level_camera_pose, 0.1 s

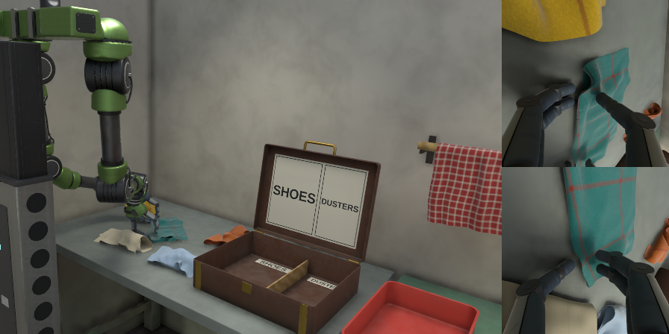R -394 724 1753, 52 85 8, 84 -52 13, 30, tips 0 -24 146, 12 23 147, -12 23 146. L -425 723 1935, 51 85 9, 84 -52 14, 30, tips 0 24 145, 12 -23 146, -12 -23 146. Base. Camera 1532, 1 23 97, 100 -5 0
R401681688552585508584448513030t500500500i500500500m500500500 L394681734551585509584448514030t500500500i500500500m500500500 B500500500

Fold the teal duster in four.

R399677688551585508584448513031t500499500 L391676733551586508585448514030m500499500
